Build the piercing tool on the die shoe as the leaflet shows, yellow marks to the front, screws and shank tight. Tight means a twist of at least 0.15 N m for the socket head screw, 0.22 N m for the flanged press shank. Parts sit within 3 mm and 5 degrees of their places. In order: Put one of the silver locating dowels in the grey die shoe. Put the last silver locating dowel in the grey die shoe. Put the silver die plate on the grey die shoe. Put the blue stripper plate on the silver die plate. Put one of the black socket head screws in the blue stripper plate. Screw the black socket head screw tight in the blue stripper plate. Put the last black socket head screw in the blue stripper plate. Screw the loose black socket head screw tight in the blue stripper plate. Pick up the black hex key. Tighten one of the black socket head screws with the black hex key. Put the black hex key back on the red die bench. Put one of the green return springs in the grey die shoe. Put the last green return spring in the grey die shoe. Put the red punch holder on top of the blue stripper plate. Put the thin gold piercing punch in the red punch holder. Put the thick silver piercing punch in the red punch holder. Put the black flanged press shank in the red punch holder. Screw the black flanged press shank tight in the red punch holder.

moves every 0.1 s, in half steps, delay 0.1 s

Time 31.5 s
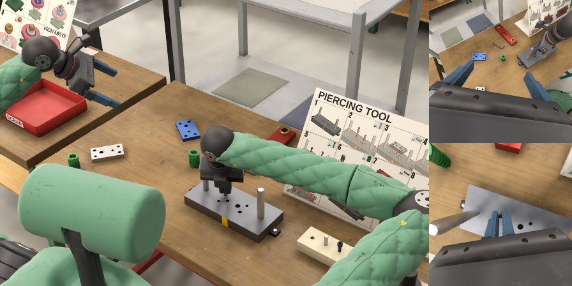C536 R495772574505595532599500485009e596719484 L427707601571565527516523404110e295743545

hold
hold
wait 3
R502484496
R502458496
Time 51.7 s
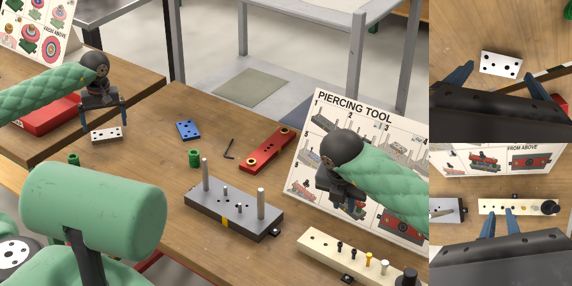C536 R563740519514595528589500455023e631708405 L402772654500600500403500477110e314723564

L502528498
L500534498
L498528498
L500520498
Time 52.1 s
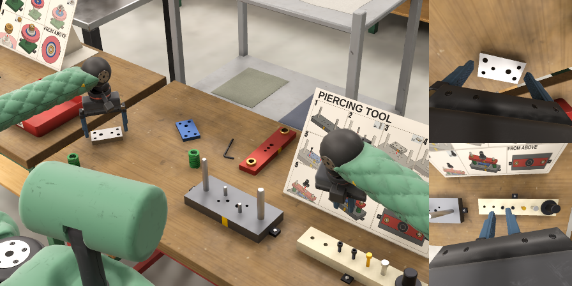C536 R563740519514595528589500455023e631708405 L402778655499600500403499477110e314724564

L500514496
L500506496
hold
hold
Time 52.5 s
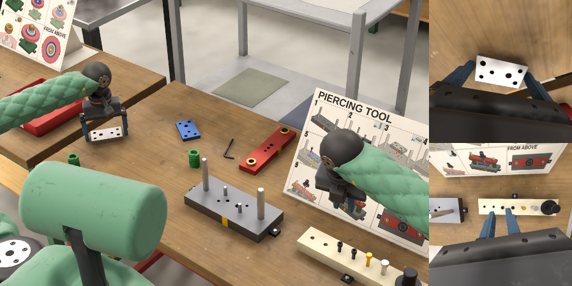C536 R563740519514595528589500455023e631708405 L402782654500600500403500477110e313725564

L502496498500502500474
hold
hold
hold
hold
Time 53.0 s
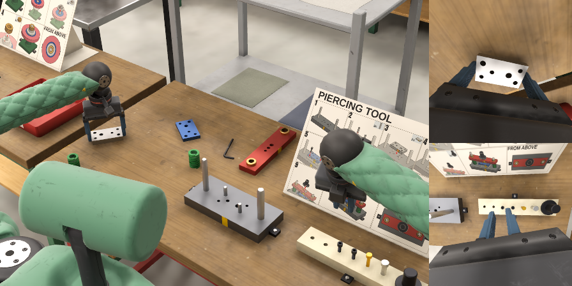C536 R563740519514595528589500455023e631708405 L403782655500600500403500478096e314725564

hold
L505472491500498500500
L516450482500492500500
L539430462500476498500
Re499504510 L562424441500462500500e520482515
L578424427500450500500e524480517
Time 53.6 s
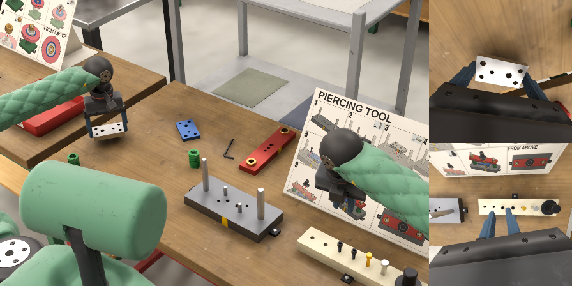C536 R563740519514595528589500455023e631708405 L406775651500600500405500470096e314724564

L584428422500444500500e532484522
L584436422500442500500e535490525
L586440420500442500500e541488527
L589442416500440500500e547486530
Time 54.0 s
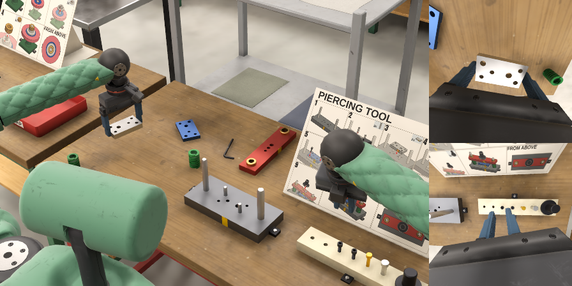C536 R563740519514595528589500455023e631708405 L423761636500600500423500436096e317720566

L589442416500440500500e549484530
L591444417500442500500e556482533
L591446417500442500500e560478534
L591452415500442500500e564480534
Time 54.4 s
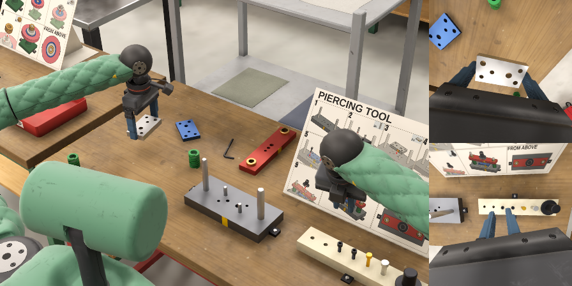C536 R563740519514595528589500455023e631708405 L441750619500600500457500410096e326716571

L593452413500440500500e570478535
L589458414500442500500e574478533
L593460413500440500500
L593466413500442500500
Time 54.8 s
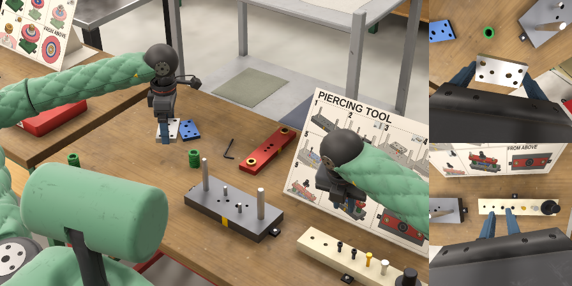C536 R563740519514595528589500455023e631709405 L460742601500600500499500400096e338711577

L596470411500442500500
L594480411500442500500e593478530
L591490413500442500500e596478526
L592508411500440500500e600486524
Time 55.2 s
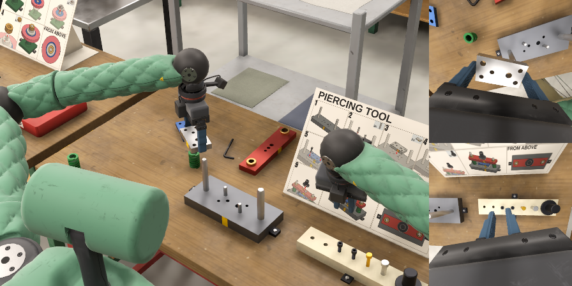C536 R563740519514595528589500455023e631708405 L479738584499600500540500408096e356706583

L587530416500442500500e600498520
L568556438500456498500e577516516
L546580455500470498500e553534513
L521586476500484500500e531544510
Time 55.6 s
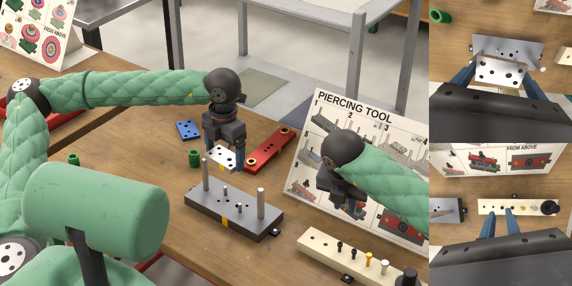C536 R564740518514595528589500455023e631708405 L497744567499600500572500431096e374704587

L503576492500494500500e515542506
L496560500e501538504
L496542500e504526502
L498520500
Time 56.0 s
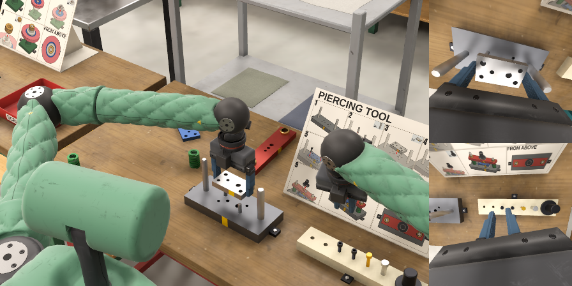C536 R563740519514595528589500455023e631708405 L500761564499600500577500436096e377712589

L498502500
hold
hold
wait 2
L496494500
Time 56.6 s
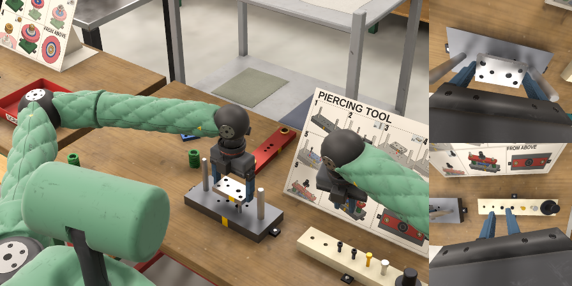C536 R563740518514595528589500455023e631708405 L500765564499600500577500436096e377713589

L494496501
hold
hold
hold
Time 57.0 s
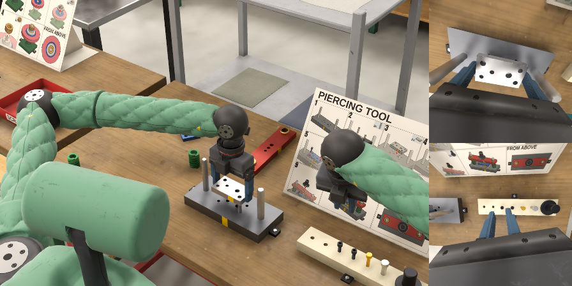C536 R563740519514595528589500455023e631708405 L500765565499600500577500436096e376714589

L498496498
L498500498500500498500
L498504500
L496502500
L496504498
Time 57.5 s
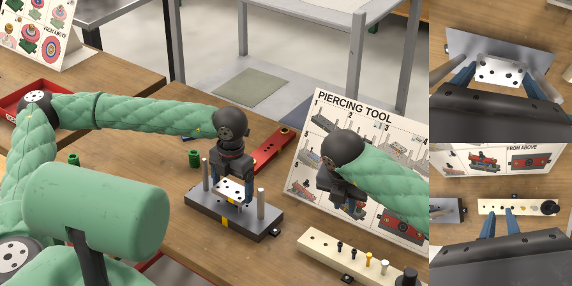C536 R563740519514595528589500455023e631708405 L500767565500600500577500436096e376714589

L498504498
hold
hold
hold
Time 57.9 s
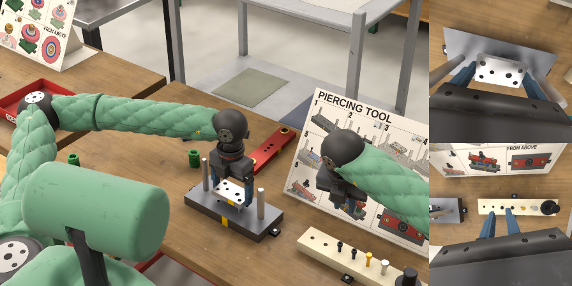C536 R563740519514595528589500455023e631708405 L500768565500600500577500436096e376715589

L498506498
L498516498
L498520500
L498516500
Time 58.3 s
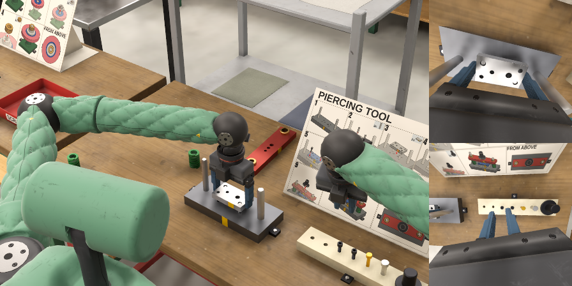C536 R563740518514595528589500455023e631708405 L500771564500600500577500436096e376716589

L496512500
L496506500
hold
hold
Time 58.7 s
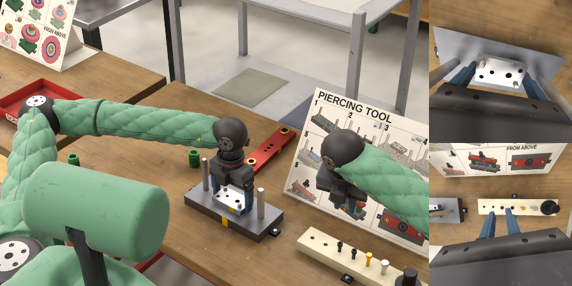C536 R563740518514595528589500455023e631708405 L500774565500600500577500436096e376718589

L498500500500500500514
L498500500500500500512
hold
hold
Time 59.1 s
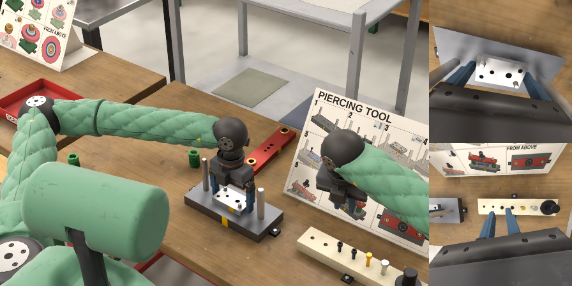C536 R563740518514595528589500455023e631708405 L500774565500600500577500436108e376719589

L498498498
hold
L498484500
L501462504
L507452527502496498500
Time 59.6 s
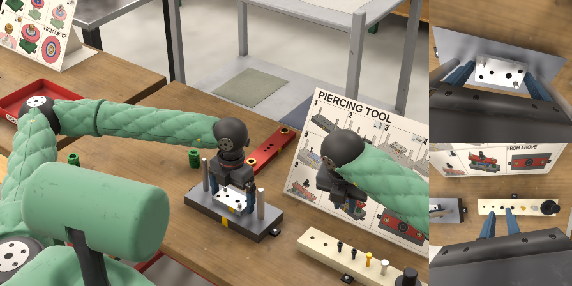C536 R563740519514595528589500455023e631708405 L500774565500600500577500436108e376718589

L512458564504488499500e506482501
L506470595504480497500e502486498
L493478606504472497500
L476482610507468495500
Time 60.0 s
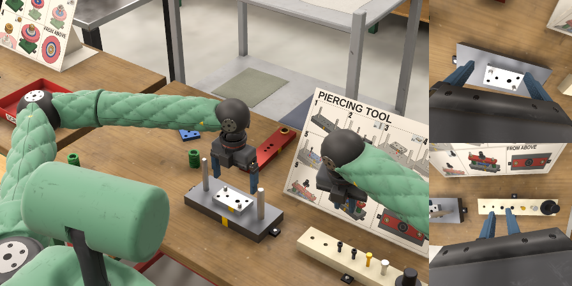C536 R563740518514595528589500455023e631708405 L502766576501600502582500442108e375714588

L466484609509466495500
L460490608508466497500
L459492606508466497500
L455494603508466497500e476498495
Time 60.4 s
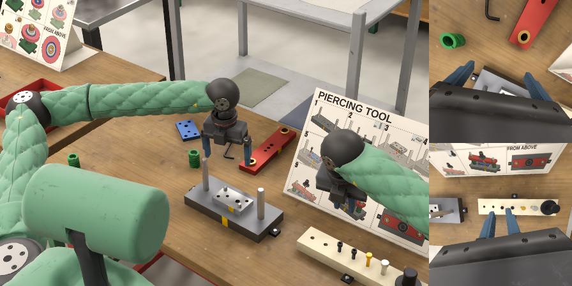C536 R563740518514595528589500455023e631709405 L496763600503600507593500463108e368714587

L451498603510466499500
L449498601510466499500
L449500601510466499500
L447500602510466499500
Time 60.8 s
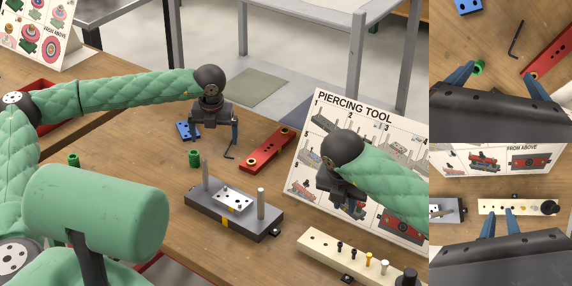C536 R563740519514595528589500455023e631709405 L487763621501599513599500487108e362713586

L446504598508468501500
L446508594508468501500e500504500
L446510592510468501500
L447514586510470501500
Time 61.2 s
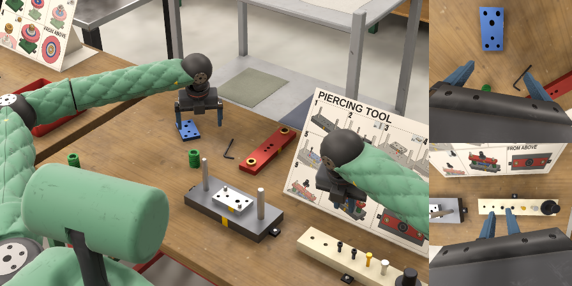C536 R563740519514595528589500455023e631709405 L475764643498598518599500511108e359714585

L455522573508476501500
L467530552504484500500
L485532524
L497526506502498500500
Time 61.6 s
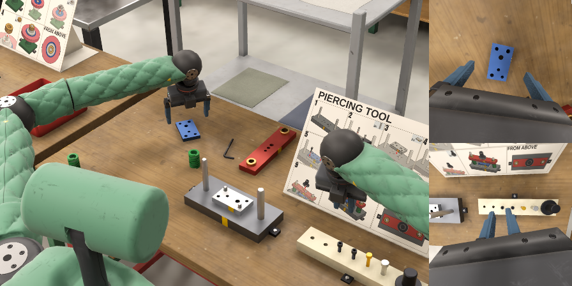C536 R563740519514595528589500455023e631709405 L466769659493597522596500529108e358716585

L500510496
hold
hold
hold
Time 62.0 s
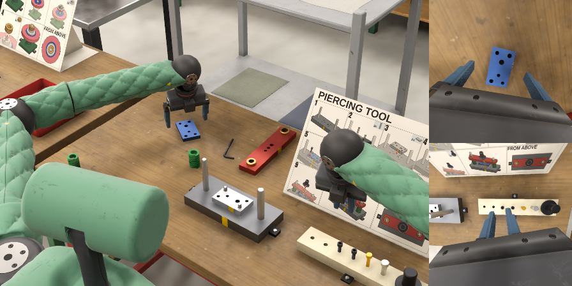C536 R563740519514595528589500455023e631709405 L465773660493597523595500530108e358718585

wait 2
L502498496
hold
L502496496
hold
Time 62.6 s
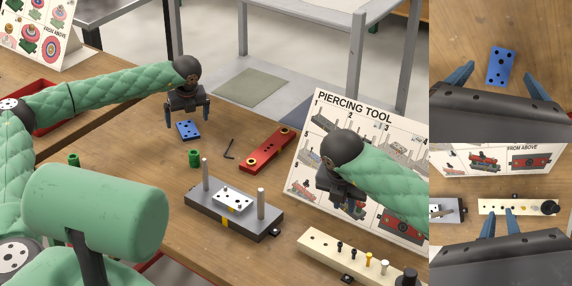C536 R563740519514595528589500455023e631709405 L466773659493597523595500530108e358718585

hold
L498500498500500500468
L498506498
L500514498
L500518498
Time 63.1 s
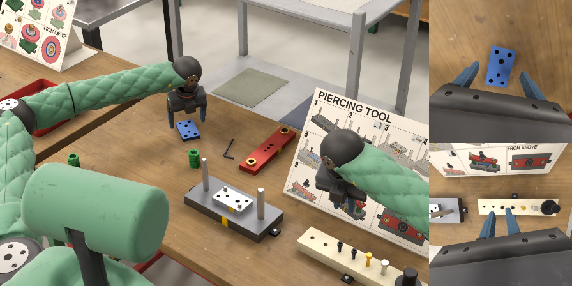C536 R563740519514595528589500455023e631709405 L466775659493597523595500530078e358718585

L500520498
L498520498
L500518496
L500512496
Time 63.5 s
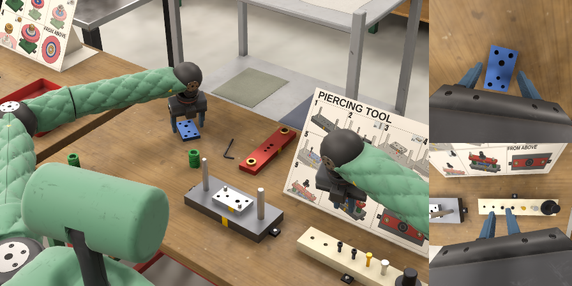C536 R563740519514595528589500455023e631709405 L466779659493597523595500530076e358720585

L500506498
hold
hold
hold
L500496498500500500468
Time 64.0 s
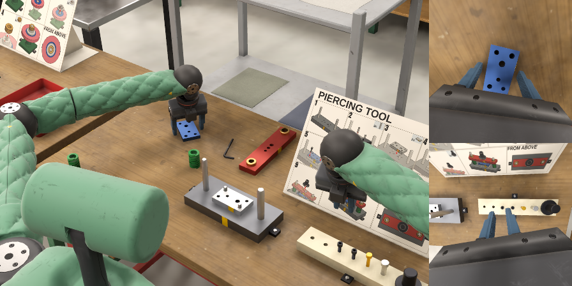C536 R563740519514595528589500455023e631709405 L466781659493597523595500530076e358721585

hold
hold
L499496496
hold
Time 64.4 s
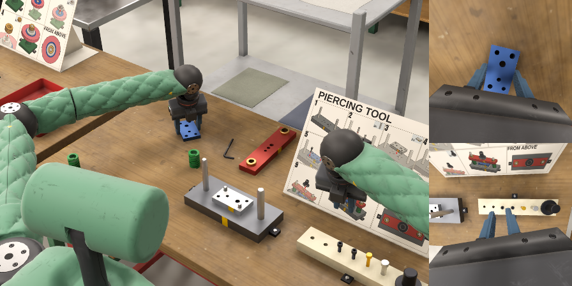C536 R563740519514595528589500455023e631709405 L466781659493597522595500530056e359721585

hold
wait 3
L507474493500504500500e518488504
L516454484502510500500
L536446466502530500500
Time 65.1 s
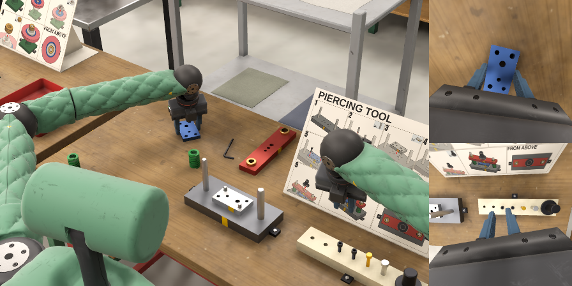C536 R563740519514595528589500455023e631709405 L466780659493597522596500529056e359720585

L555452446500550500500
L564460437500562500500
L564466435500566500500
L563472433500566500500
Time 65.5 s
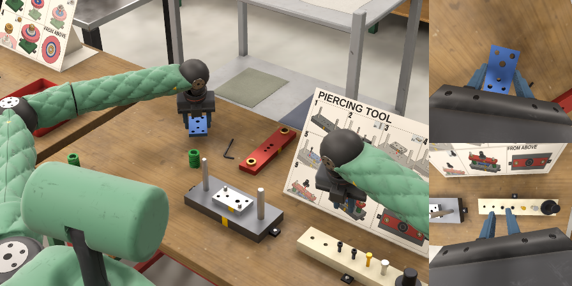C536 R563740519514595528589500455023e631708405 L476771650500597524600500498056e360717585

L559474431500566500500e522494505
L555476428500566500500
L554474424500566500500
L548476423500566500500
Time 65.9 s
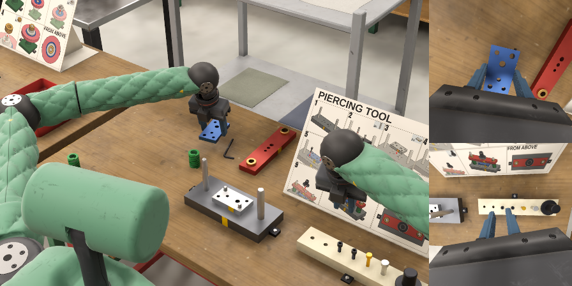C536 R563740519514595528589500455023e631709405 L489767635511597521587501451056e362715586

L545478417498568500500
L539480416498566500500
L535480416500564498500
L527482413500566498500e518502504
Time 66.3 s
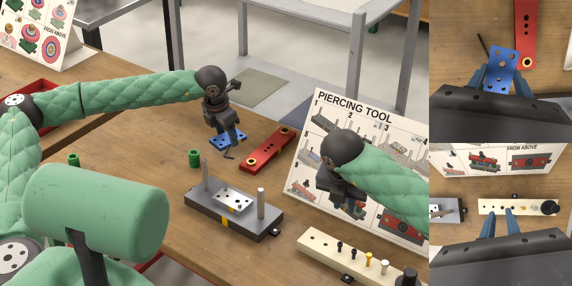C536 R563740519514595528589500455023e631709405 L499763619519597513553501416056e364715586

L521484410500566500500e518502504
L515486409500566500500e518504504
L512488407498566500500e518510504
L506488406498566500500e518512504
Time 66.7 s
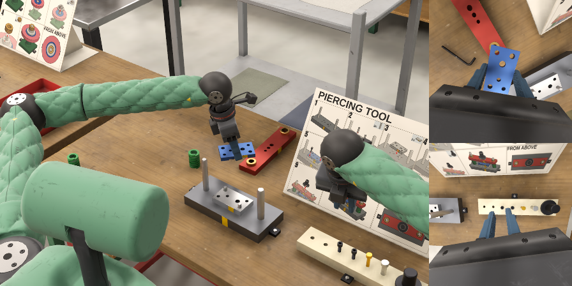C536 R563740519514595528589500455023e631708405 L504761600523597503508501400056e365715587

L499492407498566500500e516514504
L493496408500564500500e514512504
L489500408500562500500e512512503
L481504413500552500500e510510501
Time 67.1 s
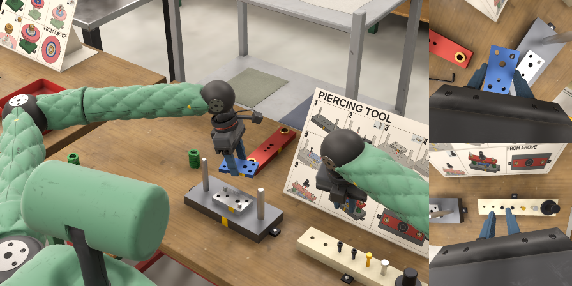C536 R563740519514595528589500455023e631708405 L505760581522597491461501408056e366716587

L477508425498536502500
L478512449498518502500
L483516472500506500500
L489512491
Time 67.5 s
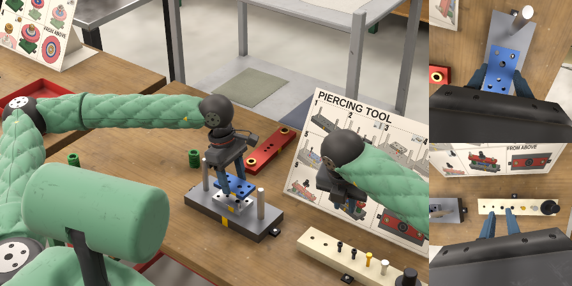C536 R563740518514595528589500455023e631708405 L501762565518597485437500423056e366718587

hold
L498496500498500500500
hold
L498494500500500500500
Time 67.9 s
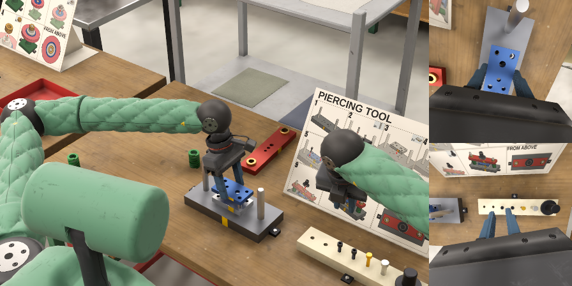C536 R563740519514595528589500455023e631708405 L500765564518597485436500423056e365719587

L498494500
L498498498
L498504498
L498504498
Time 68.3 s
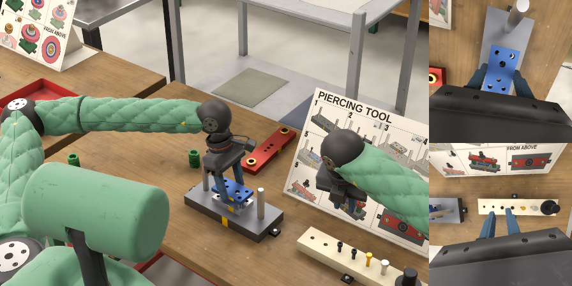C536 R563740519514595528589500455023e631708405 L500765564518597485436500423056e365719587

L498504498
L498504498
L498504500
L498502500
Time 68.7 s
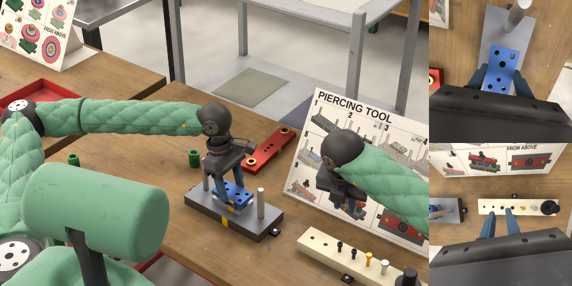C536 R563740519514595528589500455023e631708405 L500767564518597485436500423056e365720587

hold
hold
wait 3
L496494500
hold
